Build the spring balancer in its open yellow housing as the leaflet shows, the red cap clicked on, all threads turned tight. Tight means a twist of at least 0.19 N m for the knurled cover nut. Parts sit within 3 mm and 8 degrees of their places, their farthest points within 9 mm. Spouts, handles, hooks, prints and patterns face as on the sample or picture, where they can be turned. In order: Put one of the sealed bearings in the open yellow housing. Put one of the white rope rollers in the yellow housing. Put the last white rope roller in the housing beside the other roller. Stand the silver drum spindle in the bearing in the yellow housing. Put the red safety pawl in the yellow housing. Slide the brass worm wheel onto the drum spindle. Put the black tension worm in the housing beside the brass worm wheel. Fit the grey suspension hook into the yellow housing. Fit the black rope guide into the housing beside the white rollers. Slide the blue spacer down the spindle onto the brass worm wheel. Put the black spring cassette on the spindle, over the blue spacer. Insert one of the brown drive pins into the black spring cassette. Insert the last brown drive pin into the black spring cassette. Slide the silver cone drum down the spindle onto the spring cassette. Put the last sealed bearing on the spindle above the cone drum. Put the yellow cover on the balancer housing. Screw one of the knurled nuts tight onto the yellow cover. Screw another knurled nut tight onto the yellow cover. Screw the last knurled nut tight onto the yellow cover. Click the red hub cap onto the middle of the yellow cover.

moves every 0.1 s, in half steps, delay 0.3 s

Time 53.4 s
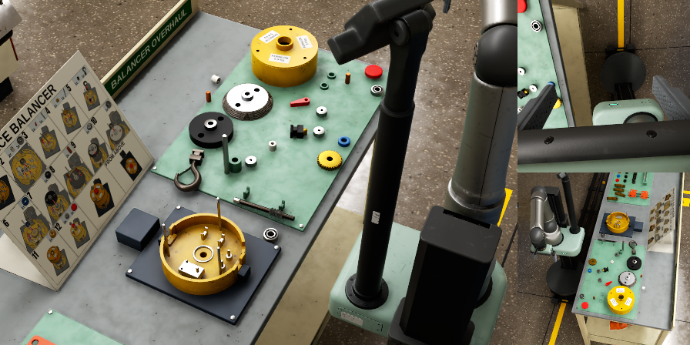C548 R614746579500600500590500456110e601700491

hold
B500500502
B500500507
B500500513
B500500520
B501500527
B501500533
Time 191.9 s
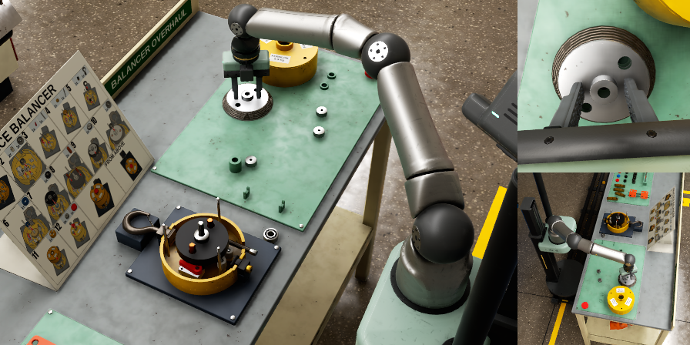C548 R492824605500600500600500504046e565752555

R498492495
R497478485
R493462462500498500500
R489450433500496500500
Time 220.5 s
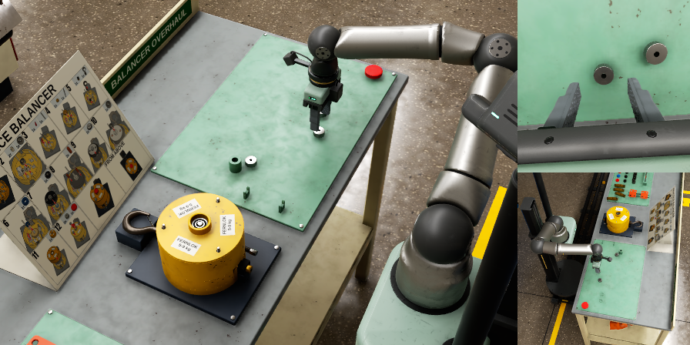C548 R536817576500600500546500589054e622748549

R500540500
R499540502
R500534500
R500524500
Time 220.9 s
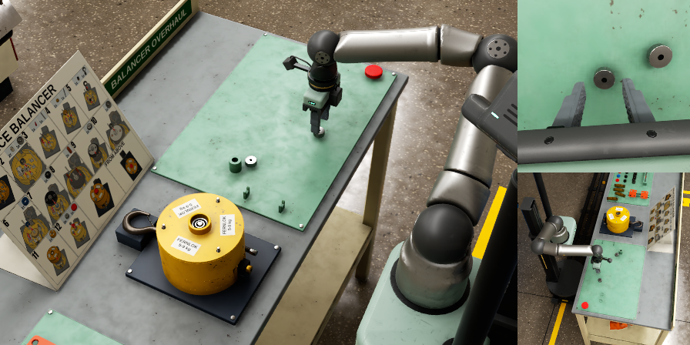C548 R536822576500600500546500589042e622749550

R500512500
hold
hold
hold
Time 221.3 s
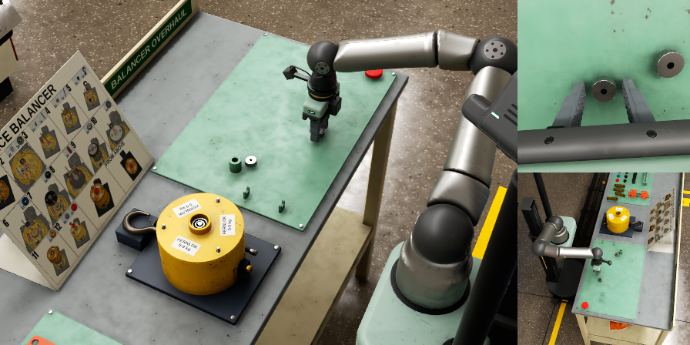C548 R536828576500600500546500589042e621752551

R500500500500500500460
R500500500500500500460
R500500500500500500473
hold
R497490496500498500500
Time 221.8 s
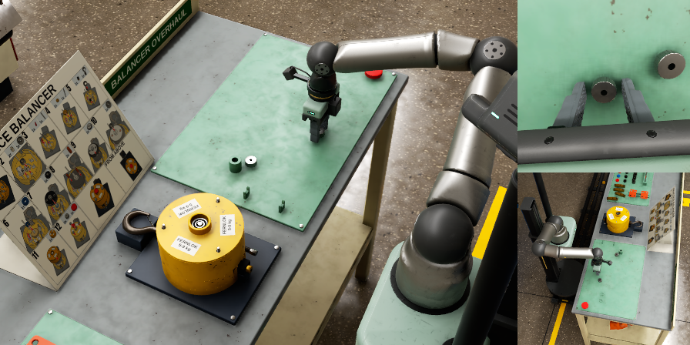C548 R536828576500600500546500589027e621752552

R493476492500494500500e498496499
R478462477500478500500
R459450455500456500500
R441448434500436500500
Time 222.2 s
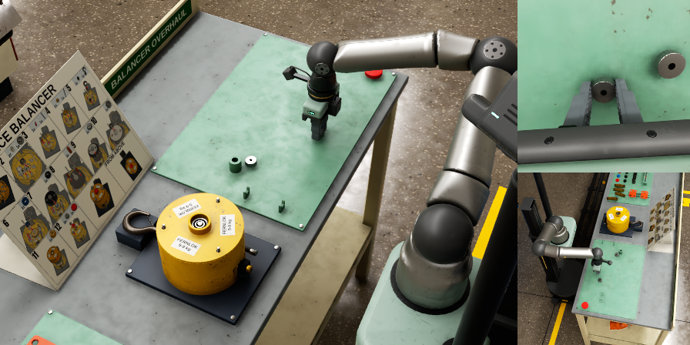C548 R535827575500600500545500589026e621752551

R431452422500424500500e448496515
R427458417500420500500e439504519
R426464414500420500500e429504518
R425468412500420500500e420506518
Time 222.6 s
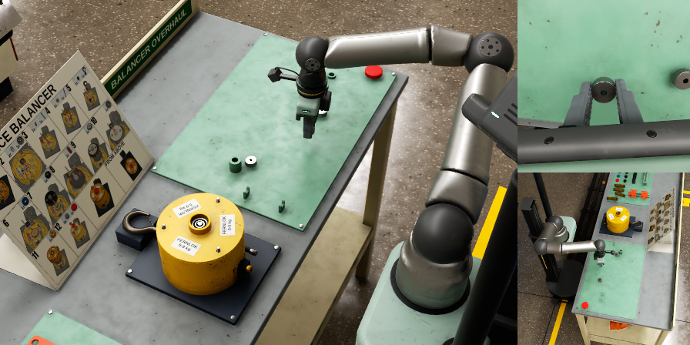C548 R527818566500600500516500599026e616749552

R424470413500418500500e414508515
R426470414498418499500e408508509
R426468414498420499500e404508505
R423468415499418502500e399506497
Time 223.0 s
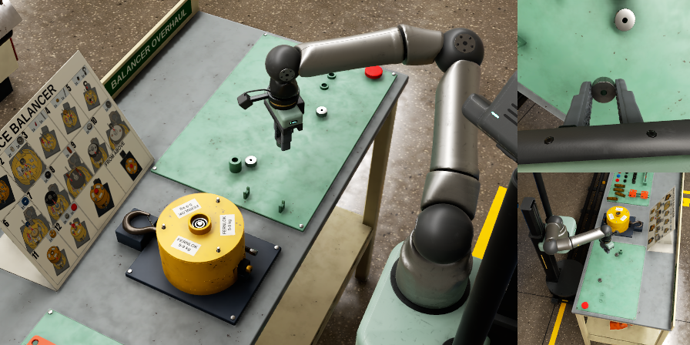C548 R510809547500600501456499590026e601750556

R423470415499418502500e397506489
R426470414500420500500e398498479
R426470414500418500500e404480464
R426470414499418502500
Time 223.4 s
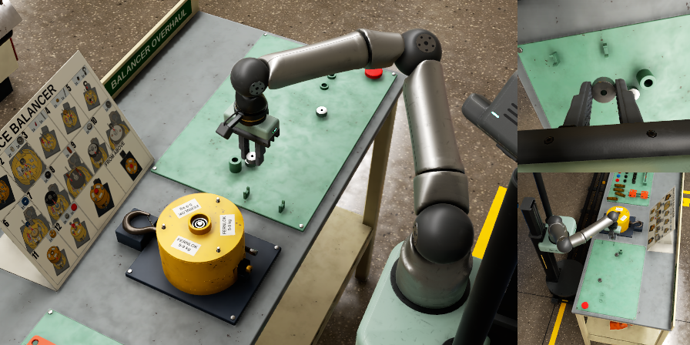C548 R493802529500600500411500546026e579751557

R426470414499418502500e405488453
R425472416500420500500e408484443
R424472413500420500500e409490437
R429478418499422502500e420488434
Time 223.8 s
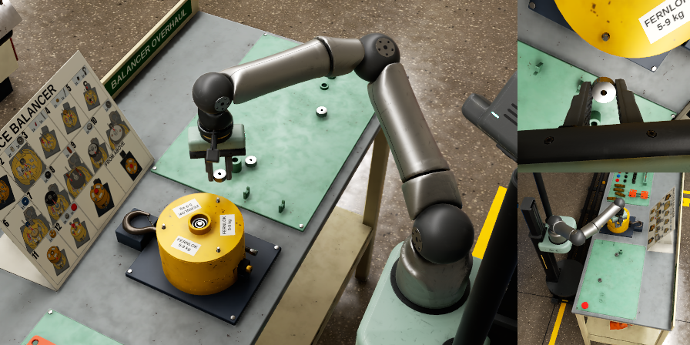C548 R477795510500600499401500485026e557749550

R435484423499426502500e428494436
R448494440501442503500e440508451
R465508463501462503500
R483510482500480500500
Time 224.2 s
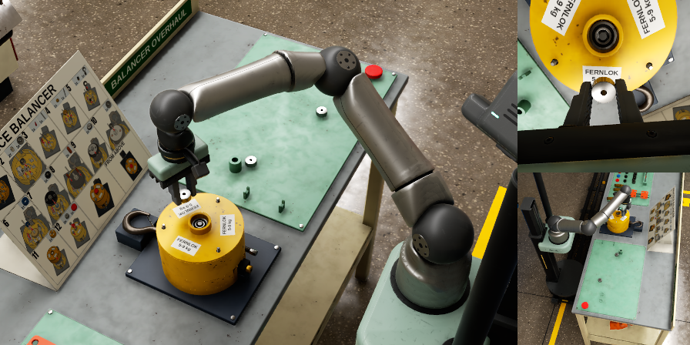C548 R460790491501600499428500431026e536747537

hold
hold
R502500501
hold
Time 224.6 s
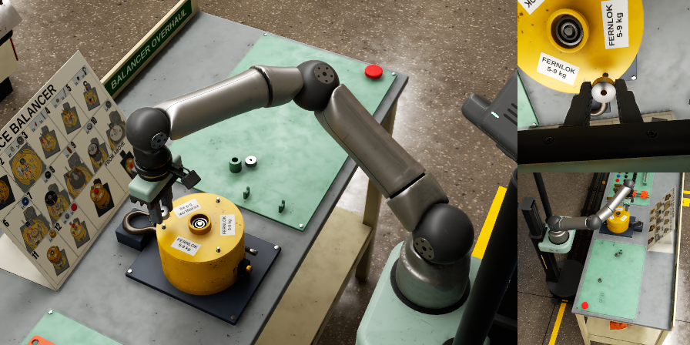C548 R452790482501600500453500411026e527749529

R500508500498500499500
R502520501497500496500
R502528501
R500524500499500497500
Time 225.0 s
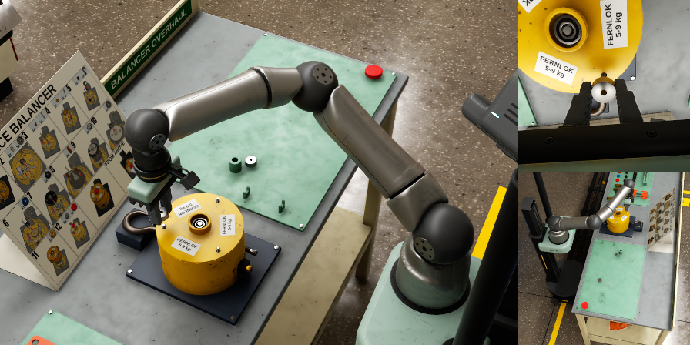C548 R452790481501600500454500411026e526749529

R500520500
R500518500
R500512500
hold
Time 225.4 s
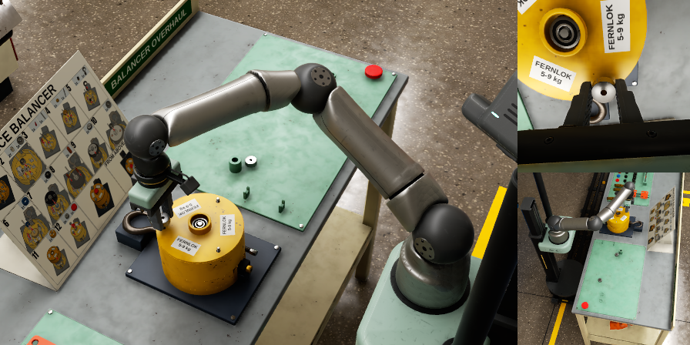C548 R452795482503600499454500411026e526751530

R503504499
hold
hold
R503504499500522500500
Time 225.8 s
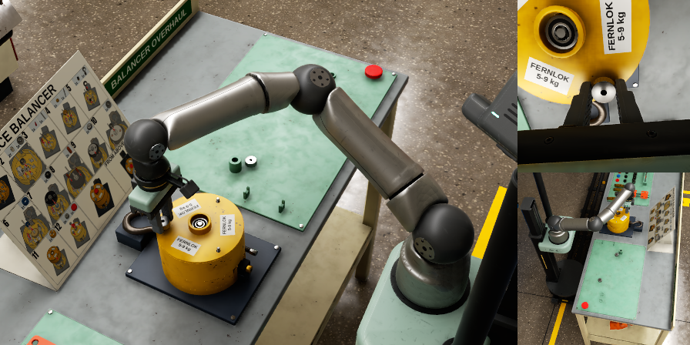C548 R452797482502600499454500411026e526752531

R503504499500550500500
R503504499500576500500
R501504498500596500500e514478496
R501504498500606500500
R501504498500608500500
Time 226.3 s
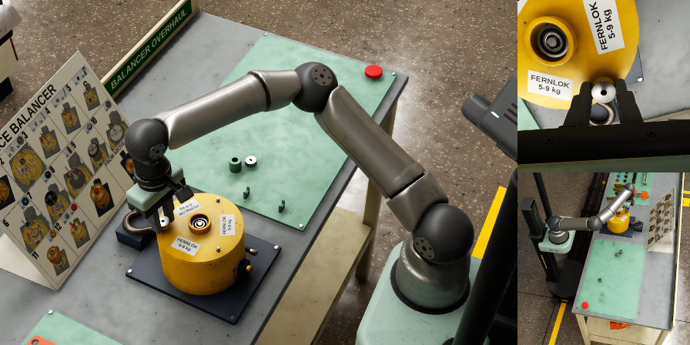C548 R452797482502600498433500426026e526750530

R500504500500608500500
R500504500500608500500
R500504500502608501500
R500504500501610498500
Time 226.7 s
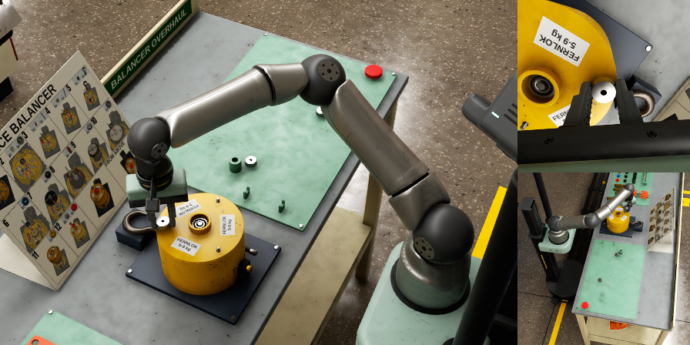C548 R452797482500600497400500496026e530744529

R500504500501610498500
R500504500501608498500
R500504500501606498500
R500504500501608498500
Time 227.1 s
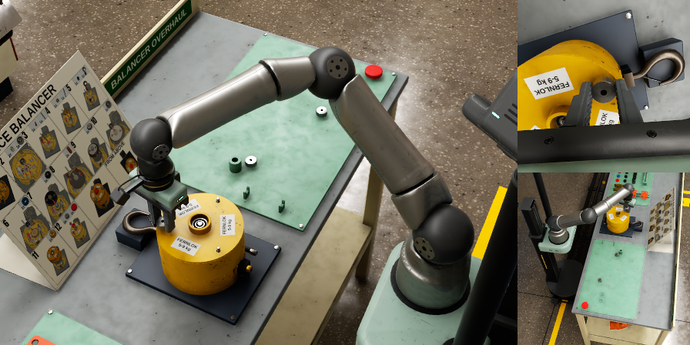C548 R452797482498600498429500570026e533736524

R500504500501608498500
R500506500499608497500
R500504500499608497500
R500504500499608497500e498494487
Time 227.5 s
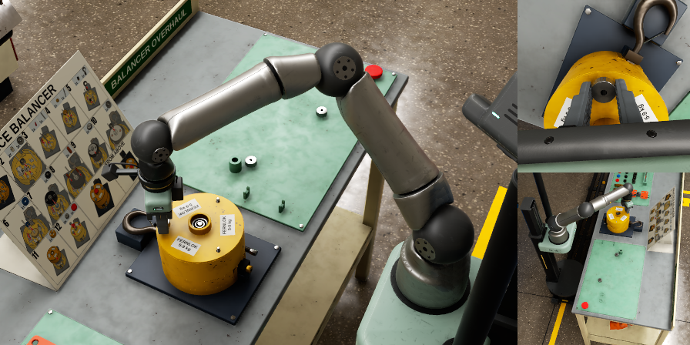C548 R452797482497600500502500600026e536729517

R500504500499608497500e493508505
R500504500498608499500e495504502
R500504500498608499500e496502500
R500506500498608499500e495506504
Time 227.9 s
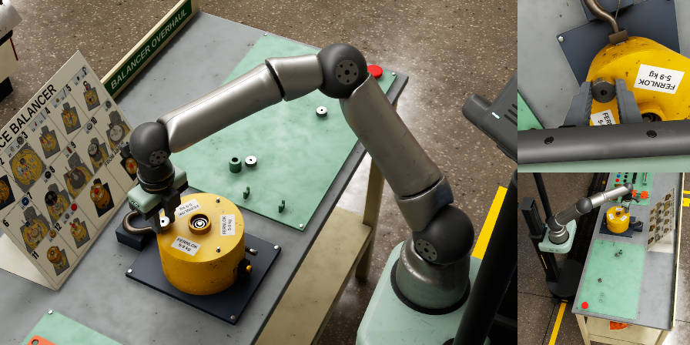C548 R452797481499600501574500567026e537724512

R500506500497608501500e497508510
R500506500497608501500e501502503
R500506500497608501500
R500506500497600501500
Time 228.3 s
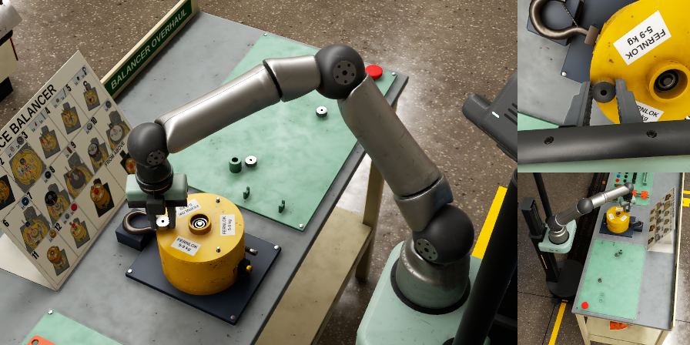C548 R452797481500600502600500492026e536725512

R500506500497564501500
hold
hold
hold
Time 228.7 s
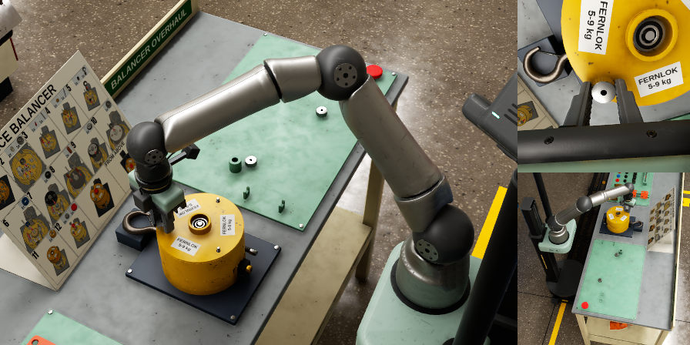C548 R452798481501600501568500427026e536723509

R500500500500500500500
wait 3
R500502500500478500510
R500504500500450500500
R502504501498422499500
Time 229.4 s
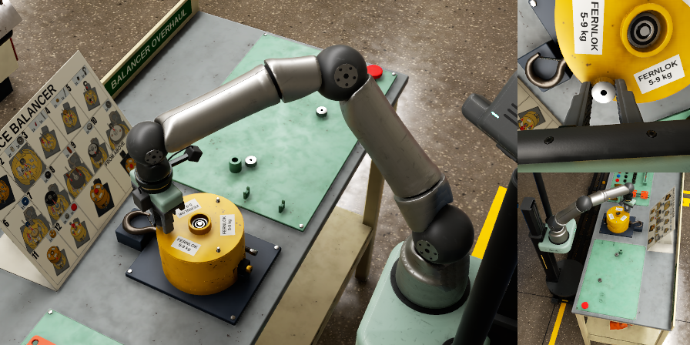C548 R452798481501600501565500424026e536723509

R500500500498400499500
R499500502500390500500
R500500500500388500500
R500498500500388500500
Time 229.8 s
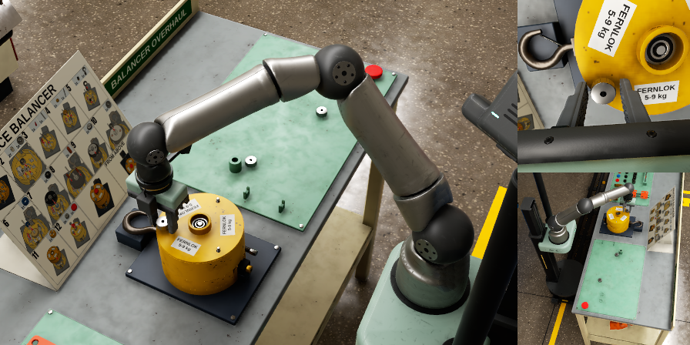C548 R452798481501600500592500460036e536725512

R500498500500388500500
R500500500500390500500
R500500500500390500500
R500500500500388500500
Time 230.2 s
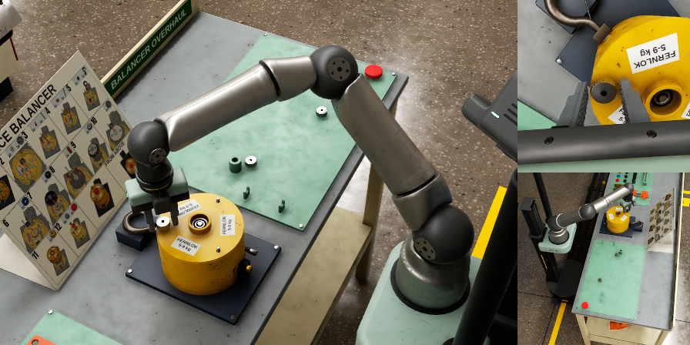C548 R452798482500600501590500543036e534731519

R500500500500388500500
R500500500501388498500
R500500500501388498500e485538519
R501502498500388500500
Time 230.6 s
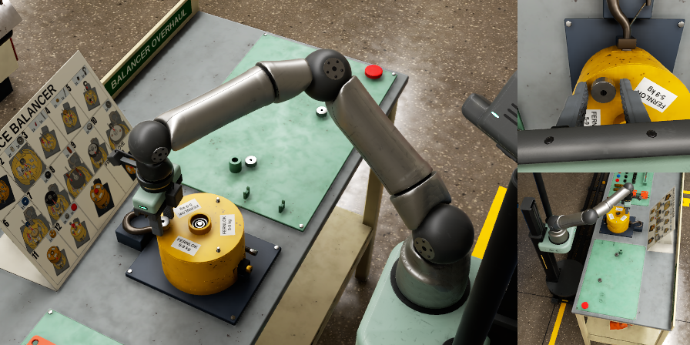C548 R452797482499600500528500596036e532738525

R500502500500390500500
R500500500500388500500
R498500499500388500500e486536513
R500500500500390500500e493516505
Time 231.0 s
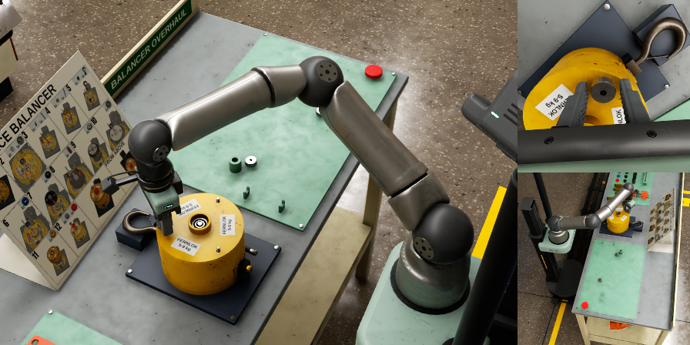C548 R452798482499600500446500584036e529746529

R500500500500388500500
R502500501500388500500e501498498
R500502500500388500500
R501500498502388501500e501494498
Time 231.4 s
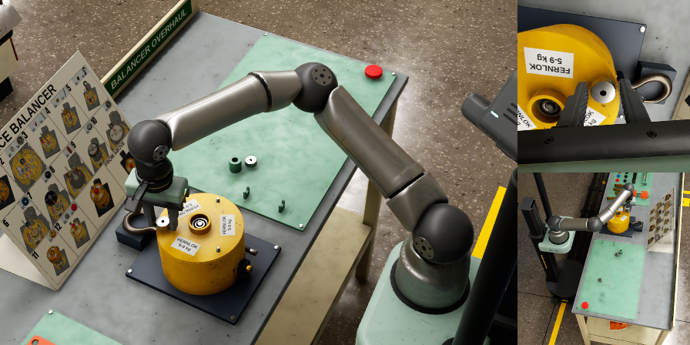C548 R452797482500600499401500515036e527752531

R500500500500388500500
R500500500500390500500e501496498
R499502502500388500500e501496498
R500498500500388500500e500500500
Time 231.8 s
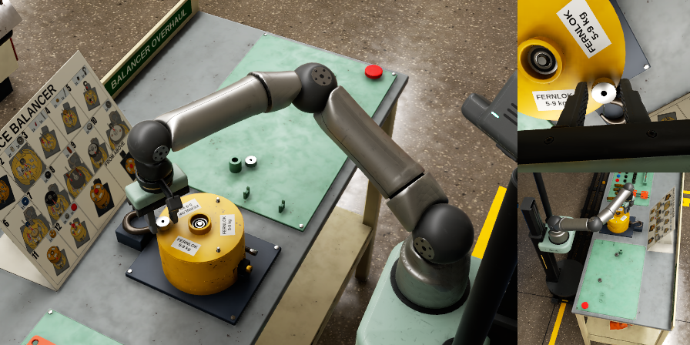C548 R452797482500600500424500435036e526752531

R500500500500396500500e501498498
R500500500500436500500
R500498500500478500500
hold
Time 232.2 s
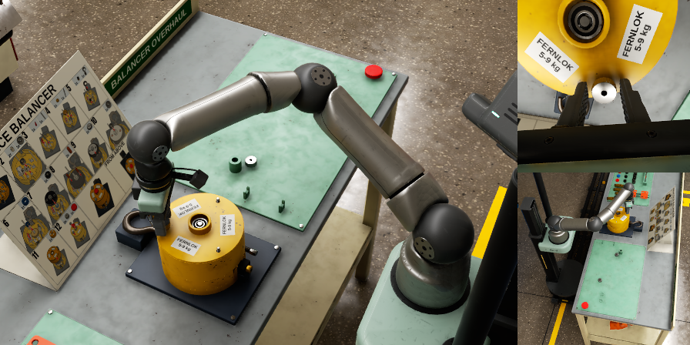C548 R452798482501600500498500400036e526752531

hold
R500500500500524500464
R500500500500552500500
R500500500500580500500
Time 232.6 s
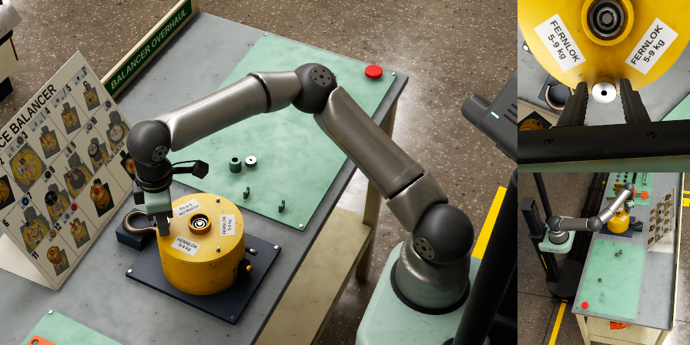C548 R452797482501600500517500401036e526752531

R500500500500600500500
R500500500500610500500
R500500500500614500500
R500500500500614500500
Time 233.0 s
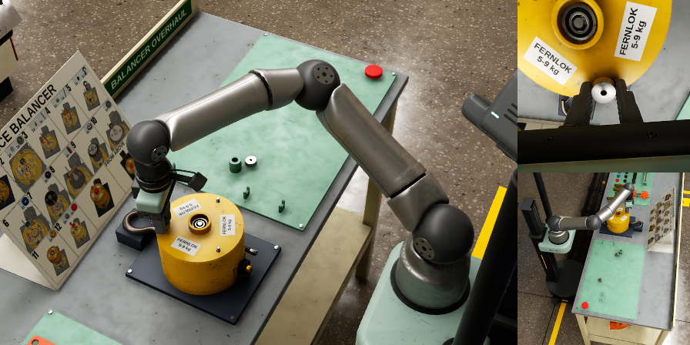C548 R452798482501600500471500404026e527748530

R500500500500612500500
R500500500502612501500
R500500500500614500500
R500500500500614500500
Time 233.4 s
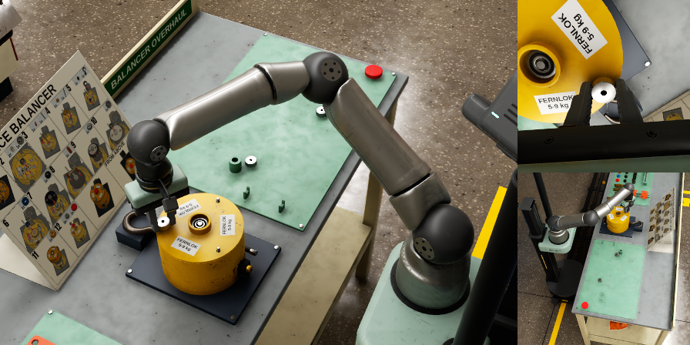C548 R452798482500600499409500459026e530741526

R500500500502612501500
R500500500502612501500
R500500500500612500500
R500500500500612500500
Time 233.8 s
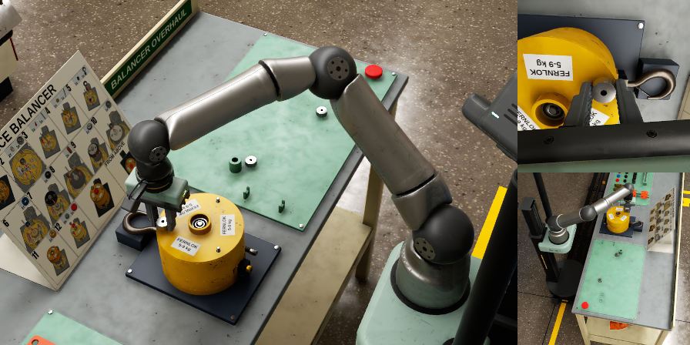C548 R452798482500600499410500543026e533733521

R500500500501614498500
R500500500500614500500e503486481
R500500500500612500500e499498497
R500500500500612500500e497506505
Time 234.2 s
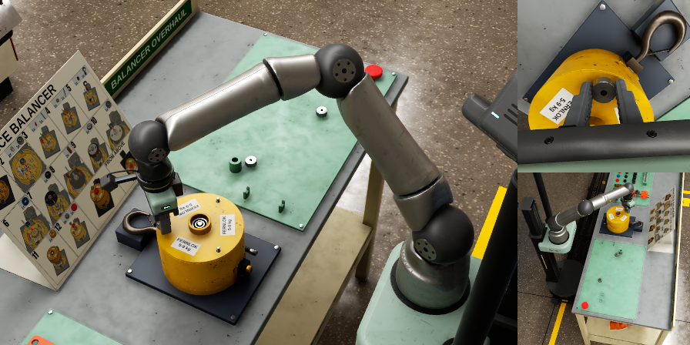C548 R452798482499600500474500597026e536727514

R500500500500614500500e498502504
R500500500500614500500e498500499
R500500500500614500500e497500501
R500500500500612500500e497502501
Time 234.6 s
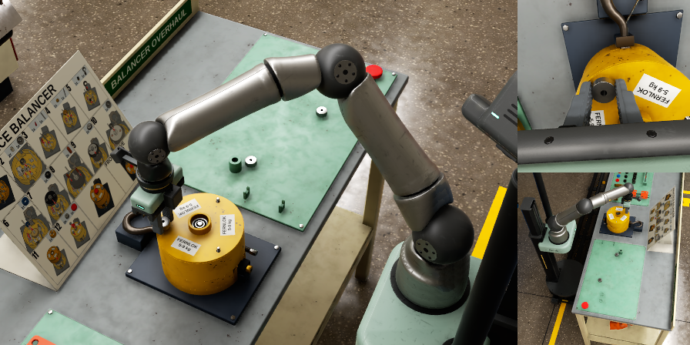C548 R452798481499600500556500583026e536725513

R500500500500612500500e500498496
R500500500500614500500e499500497
R500500500500614500500
R500502500500614500500
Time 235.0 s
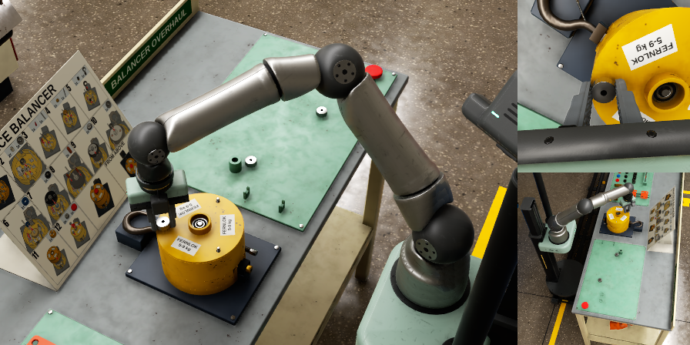C548 R452798481500600501599500511026e536725513

R500500500500604500500
R500500500500566500500
hold
hold
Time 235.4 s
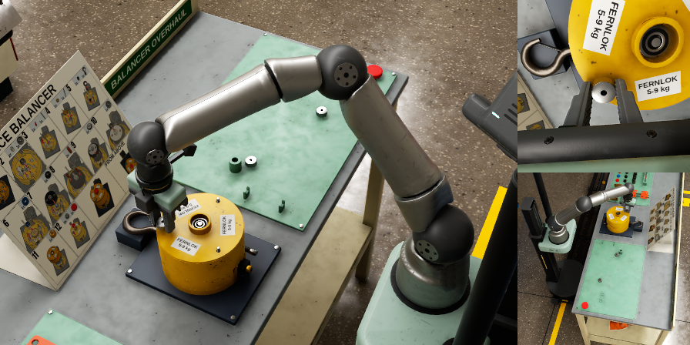C548 R452798481500600500573500432026e536723509

hold
R500500500500476500510
R500500500500450500500
R500502500500422500500
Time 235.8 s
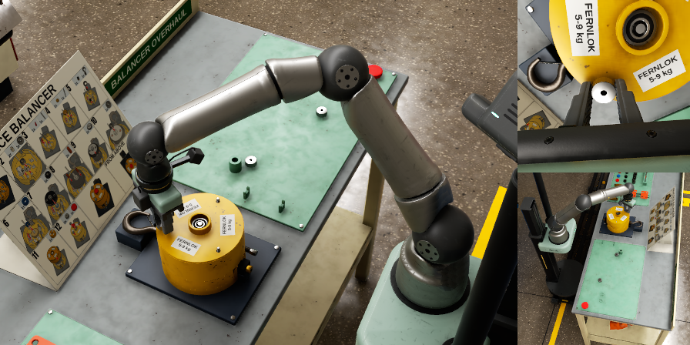C548 R452798481500600500559500419026e537722507

R502500501500398500500
R501500503500388500500
R499500502500388500500
R500500500501388498500
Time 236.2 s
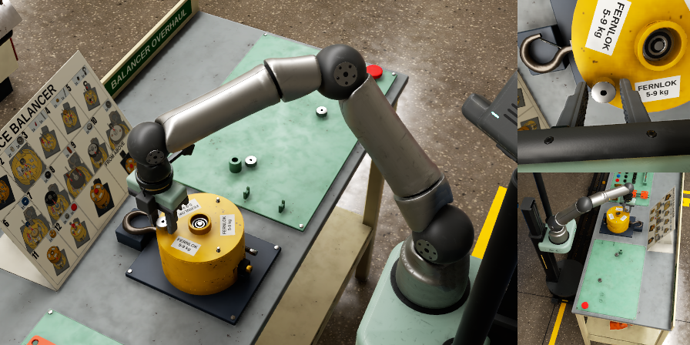C548 R452798481500600501589500454036e536724510

R500500500501388498500
R498502499498386499500
R500502500498386499500
R500500500500388500500
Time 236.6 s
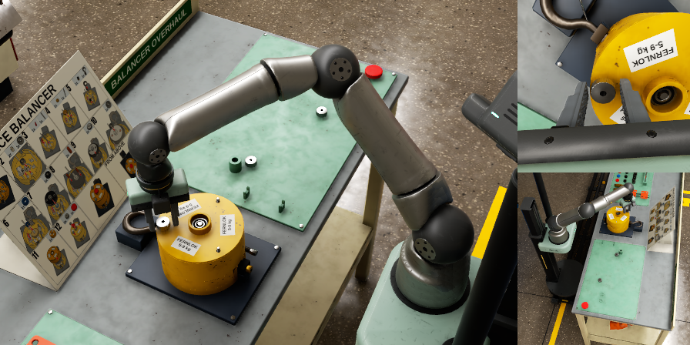C548 R452798482500600501593500537036e534730518

R501500498500388500500
R500500500500388500500
R499500502500386500500
R500500500500386500500e487538520
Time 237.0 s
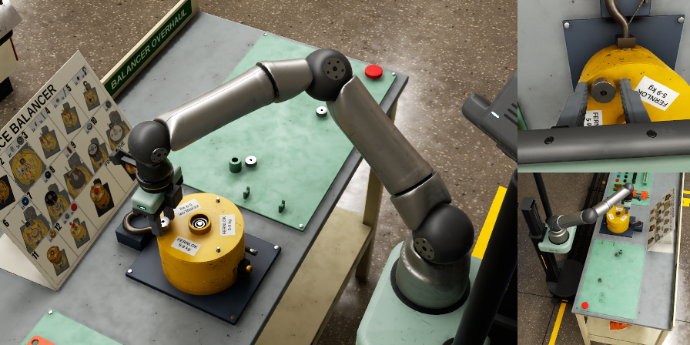C548 R452798482500600500532500595036e532737524

R500502500500388500500
R500502500502388501500
R500500500502386501500e486534513
R501500498500386500500e489524508
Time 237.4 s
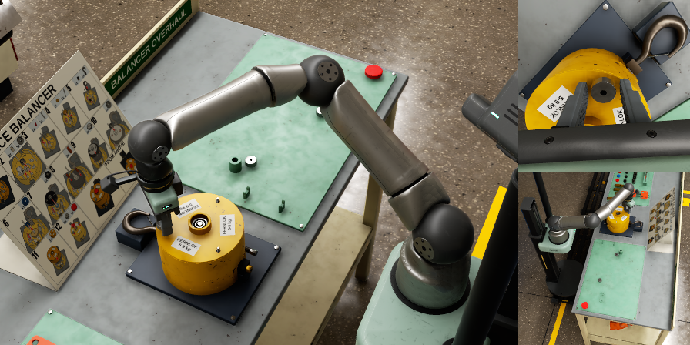C548 R452798482500600499449500586036e529745529

R500500500500388500500e496508503
R501500498500388500500
R500500500500386500500e498500499
R499502502500386500500
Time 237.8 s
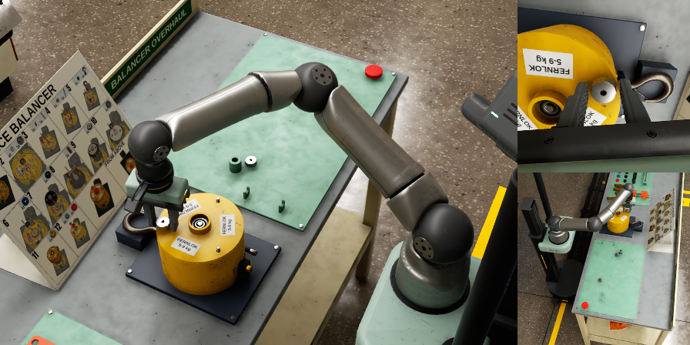C548 R452798482500600500401500517036e527751531

R500498500500388500500e502494496
R500502500500388500500
R501500498500386500500e501496498
R500500500500386500500
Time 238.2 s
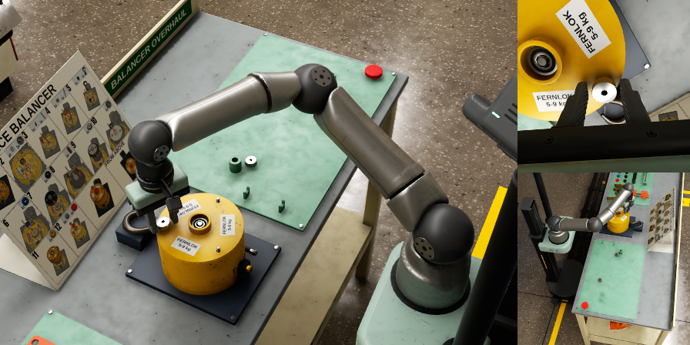C548 R452798482500600499423500436036e526753532

R500500500500394500500
R500500500500436500500
R499500502500478500500
hold
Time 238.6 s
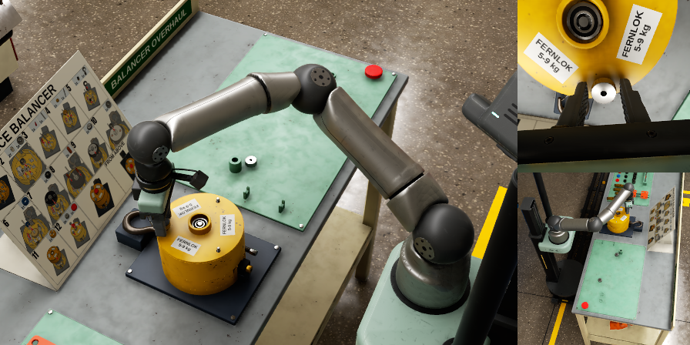C548 R452798481500600500498500400036e526752531

hold
R500500500500524500464
R501500498500552500500
R500500500500580500500
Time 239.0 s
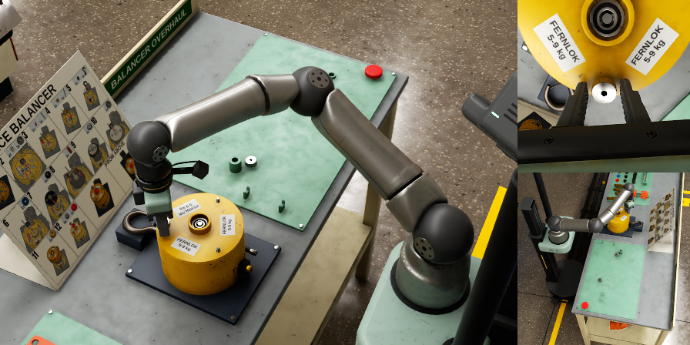C548 R452798482501600500517500401036e525755532

R500500500500600500500
R500500500500610500500
R500500500500614500500
R500500500500614500500e512470486
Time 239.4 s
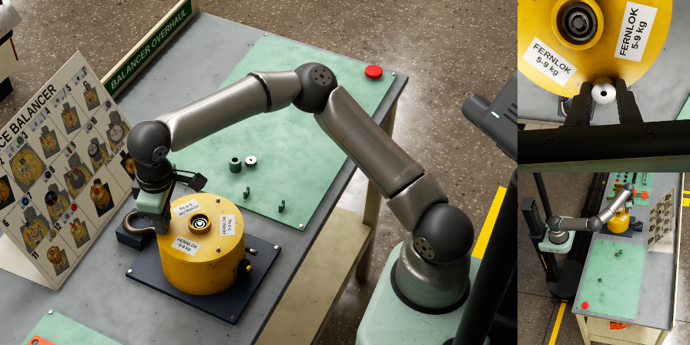C548 R452798482500600500471500404026e526751531

R500500500500614500500
R500500500500612500500
R500500500500612500500
R500500500500614500500
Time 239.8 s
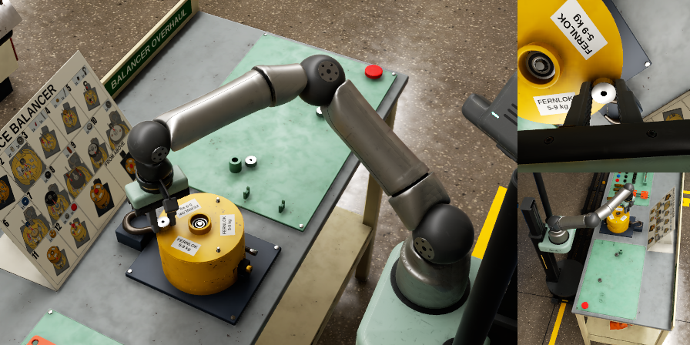C548 R452798481500600499409500460026e529744528

R500500500500614500500
R500500500500612500500
R500500500500612500500
R500500500500614500500
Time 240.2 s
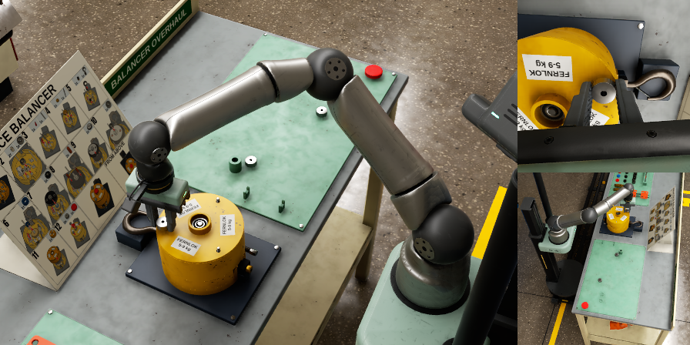C548 R452798481500600499410500543026e532736523

R500500500500614500500
R500500500500612500500
R500500500500612500500e503484481
R500500500500614500500e501494494
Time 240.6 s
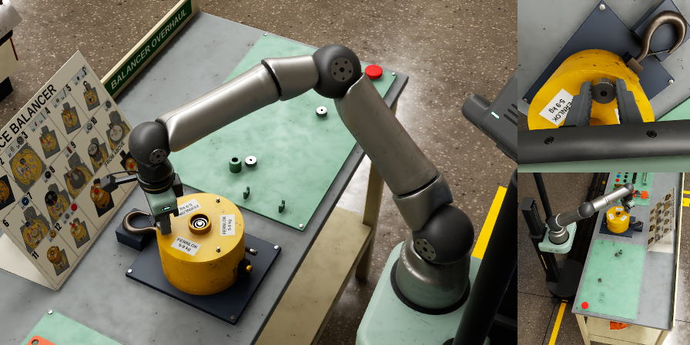C548 R452798481499600500474500597026e535729517

R500500500500614500500e500496496
R500500500500614500500e498500499
R500500500500612500500e499502502
R500500500500612500500e501500498
